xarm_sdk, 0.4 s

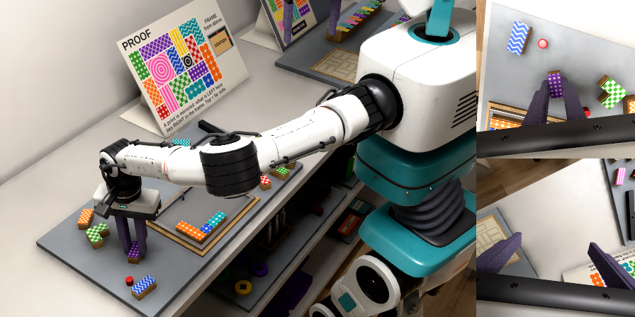R 498 -82 263, 1 1 -100, 26 97 1, 128. L 292 614 44, 0 0 -100, 74 67 0, 24. Base. Camera -518 945 992, 61 -47 -63, -61 -79 0
right.set_servo_cartesian([498.0, -82.3, 262.9, 179.5, 0.6, 164.9])
right.set_gripper_position(850)
left.set_servo_cartesian([291.9, 614.4, 44.3, 179.8, 0.1, 131.9])
left.set_gripper_position(158)
base.move(0.0, 0.0, 0.0)

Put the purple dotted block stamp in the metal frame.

left.set_servo_cartesian([291.9, 613.7, 63.8, 179.8, 0.0, 131.8])
left.set_gripper_position(82)
